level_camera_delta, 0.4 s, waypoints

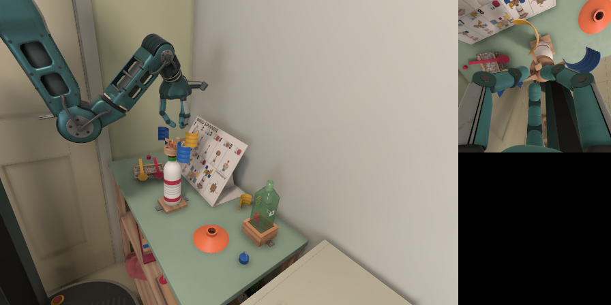R -144 251 720, 9 99 10, -25 12 -96, 19, tips 0 -18 152, 15 9 152, -15 9 152. Base. Camera 587, 5 43 90, 99 -11 0

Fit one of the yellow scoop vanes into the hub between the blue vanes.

R498521500500506506499t500500500i501500499m500500500 B500500500
